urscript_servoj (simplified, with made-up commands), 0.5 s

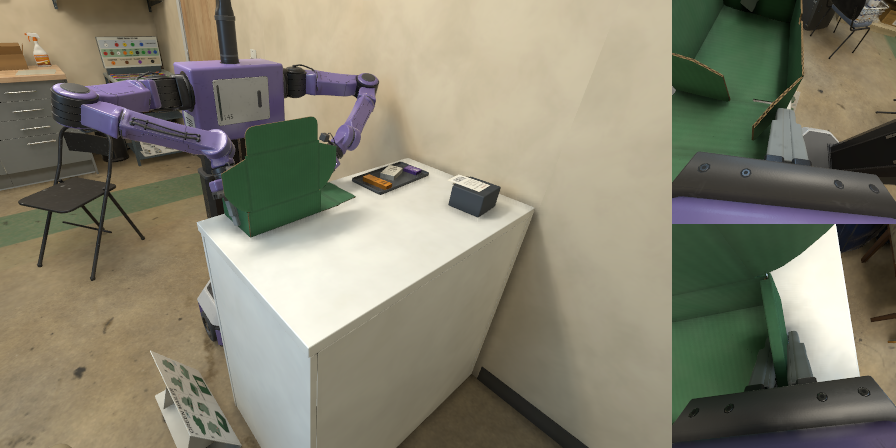R joints 103 59 61 126 37 73 54, 491 -204 929, 45 1 -89, 3 -100 1, 13. L joints 88 67 69 122 122 41 -80, 393 82 947, -5 -82 -57, -100 2 6, 0. Torso joints 782. Base. Camera 1309 -523 1442, -66 54 -52, 61 79 4
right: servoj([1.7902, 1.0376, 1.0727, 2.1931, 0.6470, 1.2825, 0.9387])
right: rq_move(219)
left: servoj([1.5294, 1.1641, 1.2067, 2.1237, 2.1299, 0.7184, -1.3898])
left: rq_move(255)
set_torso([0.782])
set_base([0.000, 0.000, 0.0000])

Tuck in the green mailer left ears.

right: servoj([1.7887, 1.0396, 1.0694, 2.1984, 0.6312, 1.2788, 0.9435])
right: rq_move(237)
left: servoj([1.5935, 0.9059, 1.1487, 2.0845, 2.0145, 0.4271, -0.9966])
